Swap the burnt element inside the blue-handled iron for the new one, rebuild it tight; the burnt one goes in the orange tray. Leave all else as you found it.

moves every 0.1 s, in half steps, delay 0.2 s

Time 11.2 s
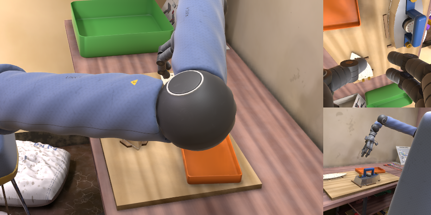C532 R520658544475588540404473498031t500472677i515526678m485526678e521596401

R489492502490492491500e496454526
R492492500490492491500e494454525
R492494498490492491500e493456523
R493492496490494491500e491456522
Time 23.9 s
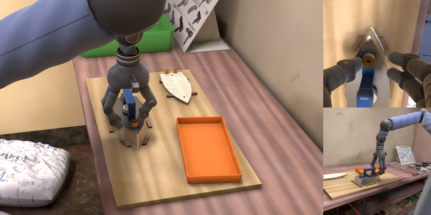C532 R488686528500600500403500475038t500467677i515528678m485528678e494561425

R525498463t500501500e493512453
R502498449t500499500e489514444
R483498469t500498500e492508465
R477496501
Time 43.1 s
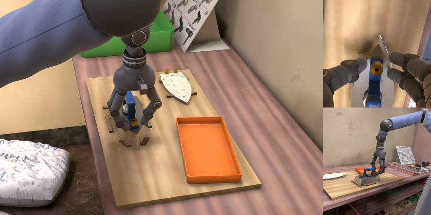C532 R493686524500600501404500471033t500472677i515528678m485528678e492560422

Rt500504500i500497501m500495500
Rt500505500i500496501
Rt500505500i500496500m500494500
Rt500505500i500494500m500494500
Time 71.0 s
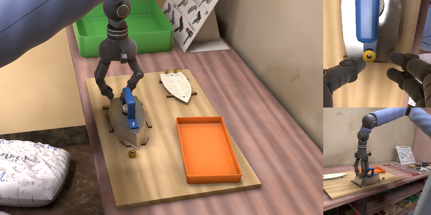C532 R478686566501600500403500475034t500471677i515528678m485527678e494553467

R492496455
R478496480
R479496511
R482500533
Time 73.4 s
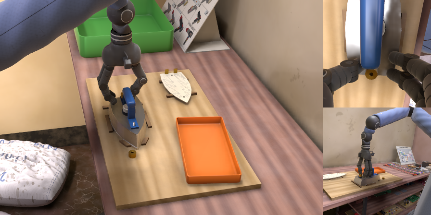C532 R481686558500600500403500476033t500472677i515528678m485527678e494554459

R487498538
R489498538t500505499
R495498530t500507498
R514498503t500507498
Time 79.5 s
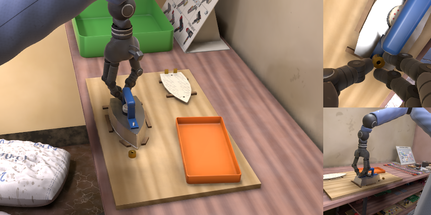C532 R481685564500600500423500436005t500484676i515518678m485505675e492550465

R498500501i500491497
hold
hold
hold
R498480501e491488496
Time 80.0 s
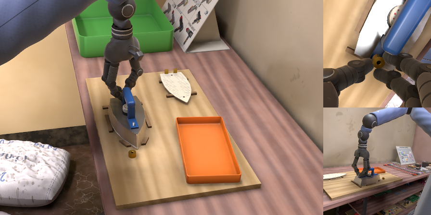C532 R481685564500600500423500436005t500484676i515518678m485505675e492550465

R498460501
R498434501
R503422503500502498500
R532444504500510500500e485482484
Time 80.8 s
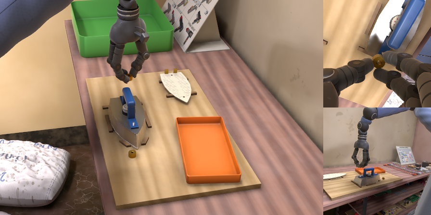C532 R488671565500600500419500441005t500484676i515518678m485505675e487544461

R573566505500532498500
R569568504500530498500
R565568503500526498500
R547560503500520498500
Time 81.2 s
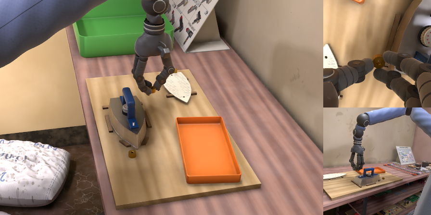C532 R505683566499600500408499461005t500484676i515518678m485505675e494554464

R524550502500512498500t500506498i500490496e520536513
R506532501500506498500
R498516501
R496504501
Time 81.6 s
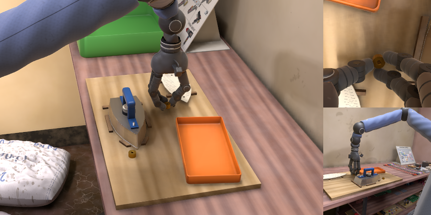C532 R516698566499600500403499475005t500484676i515518678m485505675e501564468

hold
hold
Rt500503499i500495498
R498500501500502500500t500501500i500499500
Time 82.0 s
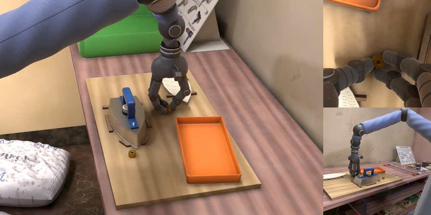C532 R516699566500600500403500475005t500483676i515518678m485505675e501564468

Rt500498500i500501500m500502500
R498496501500500500500t500497500i500503500m500503500
R498478501500498500500t500496500i500504500m500505500
R494456499t500492500i500508500m500514501
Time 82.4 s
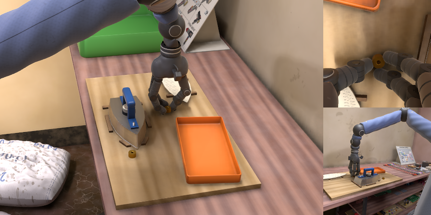C532 R516699566500600500403500476007t500482676i515519678m485505675e501565468

R479430483t500485500i500515500m500523502
R461416466t500488500i500511500m500521502e472452452
R448412453t500492500m500515502e467448441
R441416447e466452434
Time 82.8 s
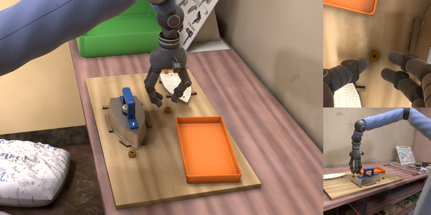C532 R512687563500600500403500475038t500468676i515532678m485525677e497557461

R436424442e465460430
R435432437e466464428
R429446434m500501500e469474425
R427462433e474484428
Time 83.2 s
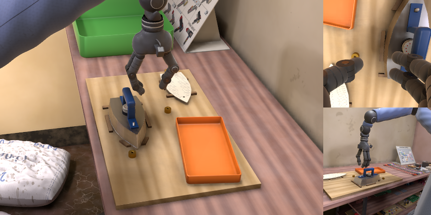C532 R500671550500600501403501475044t500466676i515533678m485532678e489548446

R446492450
R468512472
R486516490
hold
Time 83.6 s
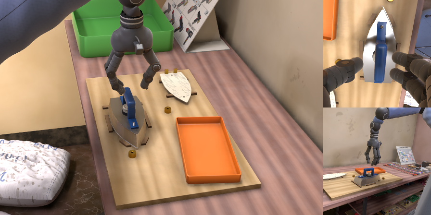C532 R489667540501600501403501475045t500466676i515533678m485533678e485545436

hold
hold
hold
R498514501500498498500
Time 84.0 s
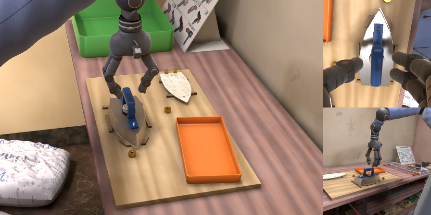C532 R489669539500600500403500475045t500466676i515533678m485533678e486546435

R499530504
R499536504
R498532501
R496528499e511514507
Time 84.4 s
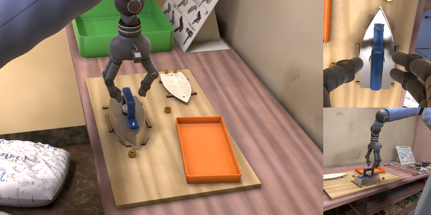C532 R489673540500600500403500475045t500466676i515533678m485533678e487548436

R496520499
R496510501
hold
hold
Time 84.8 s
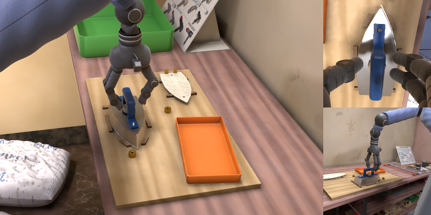C532 R489679539500600500403500475045t500466676i515533678m485533678e490551438

hold
Rt500508500i500491500m500492500
Rt500512500i500488500m500488500
Rt500512500i500488500m500488500
Rt500504500i500497500m500497500
Rt500508497i500493498m500494498
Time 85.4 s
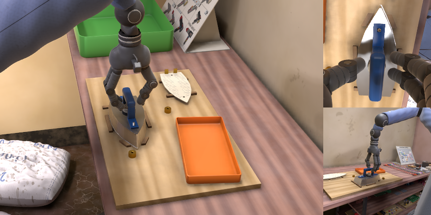C532 R489679540500600500403500474033t500472677i515527678m485527678e490551437

Rt500518493i500485495m500486495
Rt500528487i500477491m500477491
Rt500528486i500477490m500477490
R498492501t500528486i500476490m500477490
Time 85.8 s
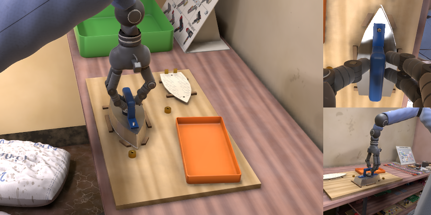C532 R489679540500600500403500475020t500479676i515521678m485521678e490551437

R498484501
R498466501
R498446501
R507442487
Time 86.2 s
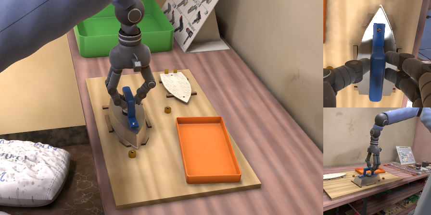C532 R489678540500600500403500475018t500480675i515520677m485520677e489550437

R522452458498504500500e476488447
R539472431500508500500e478502427
R546492418500510500500e487518417
R549508413500512500500e493530418
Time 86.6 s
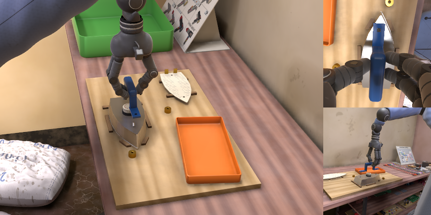C532 R491668536501600500403501475018t500480675i515520677m485520677e485547431

R549520415498512500500e495534425
R546528418498512500500e496538429
R543538422498510500500e499544434
R537554433499510498500e507548446
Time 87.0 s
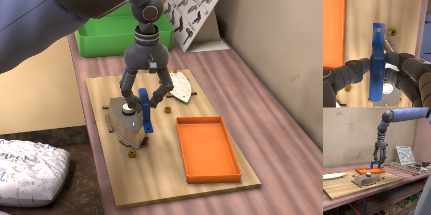C532 R502669518500600501401500483018t500480675i515520677m485520677e482551414

R527570449499510498500e515548464
R515570471e521542482
R507554489e523542491
R499534498e523544491
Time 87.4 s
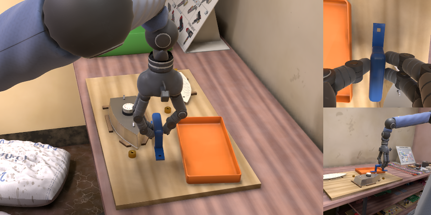C532 R510680503500600500400500491018t500480675i515520677m485520677e483561403

R496518501e519542488
R498508501e513530491
R498502501500502500500
hold
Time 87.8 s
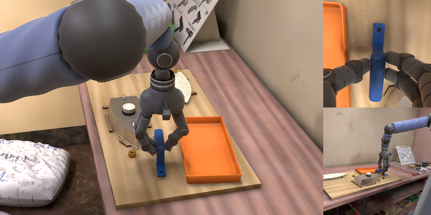C532 R511690502500600500400500491018t500480675i515520677m485520677e488569401

hold
hold
R498496500
hold
R498494500
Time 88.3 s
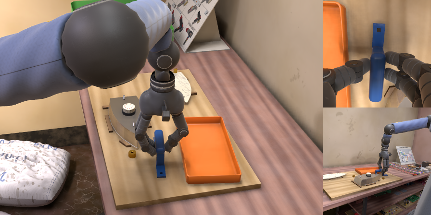C532 R511690502500600500400500492018t500480675i515520677m485520677e488570401

hold
hold
hold
Rt500514495i500487496m500488496
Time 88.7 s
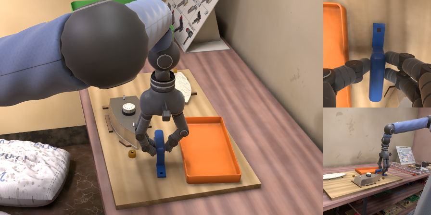C532 R511690502500600500400500492018t500480675i515520677m485520677e488570401

Rt500501500i500499500m500499500
Rt500499500i500501500m500501500
R498494501t500498500i500503500m500503500
R498480501t500497499i500503499m500503499
R495460503t500492500i500508500m500508500
R492436508500498500500t500483500i500516500m500516500
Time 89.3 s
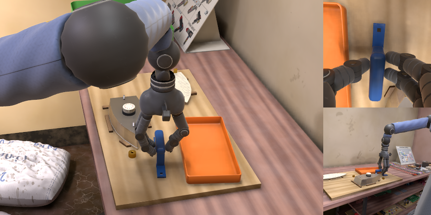C532 R511690502500600500400500492023t500477676i515523678m485523678e488570401

R488424518t500476501i500523501m500523501e482466506
R472442547500494500500t500473500i500526500m500527500e494462534
R455472576500492500500t500472500i500528500m500528500e510466562
R448492590498490500500t500475500i500526500m500525500
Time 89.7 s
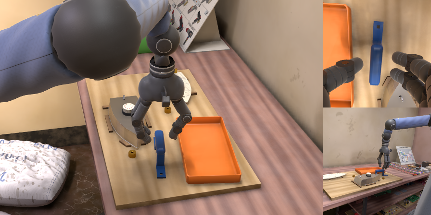C532 R510678503500600500400500491053t500462676i515537678m485537678e485565400

R445492592500490500500m500517500
R444492589500488502500e520482579
R444492587501488502500i500503499e516480582
R446492590502490500500e513482583
